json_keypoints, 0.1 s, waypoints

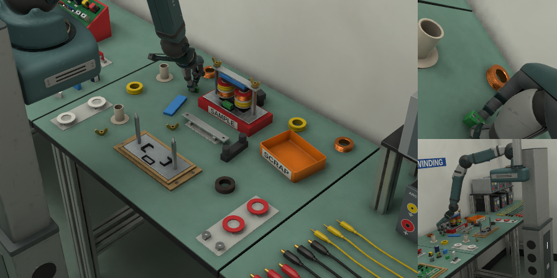R 612 206 21, 3 -5 -100, 92 40 0, 1, tips 15 34 125, 16 57 127, 6 44 74. Base. Camera -419 -1095 1136, 50 60 -62, 76 -65 -1
{"arm": {"points": [608.9, 212.2, 141.1, 602.2, 201.8, 21.3, 621.7, 210.4, 21.3], "thumb": [14.7, 34.1, 125.0], "index": [15.9, 57.2, 126.6], "middle": [6.0, 43.7, 74.0]}, "base": [0.0, 0.0, 0.000]}

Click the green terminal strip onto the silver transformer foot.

{"arm": {"points": [608.8, 212.3, 140.5, 602.8, 201.9, 20.7, 621.2, 209.9, 20.8], "thumb": [16.7, 50.7, 118.9], "index": [18.8, 41.7, 120.0], "middle": [6.0, 43.6, 71.1]}, "base": [-0.1, 0.0, 0.000]}
